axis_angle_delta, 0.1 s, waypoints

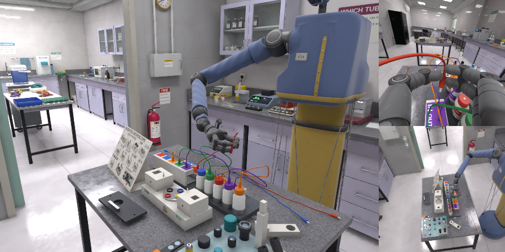R 684 -133 261, 30 94 -19, 95 -30 4, 3, tips 0 -10 158, 15 15 158, -15 17 160. Base. Camera 1669 499 690, -71 -65 -27, -68 74 -1

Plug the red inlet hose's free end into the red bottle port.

position: -0.5 -0.4 0.4; rotation: -0.35 0.11 0.93 7.6; gripper: 0.0; thumb: 0.0 0.5 -0.3; index: 0.0 -0.1 0.0; middle: 0.0 -0.6 -0.3
base: 0.0 0.0 0.0
